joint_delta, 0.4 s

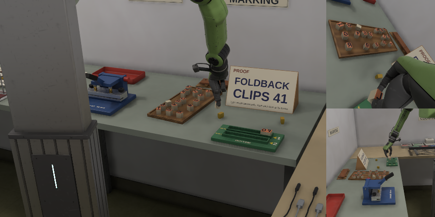R joints -60 69 88 1 57, 189 -518 120, -11 -13 -98, 98 16 -13, 9, tips 16 30 124, 16 62 126, 7 45 62, -10 43 56. Torso joints 922. Base. Camera -1414 -580 813, 90 15 -41, 14 -99 -6

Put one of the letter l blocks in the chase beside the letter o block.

R519475447518516491t501512497i501490497m500500500r500500500 B500500500
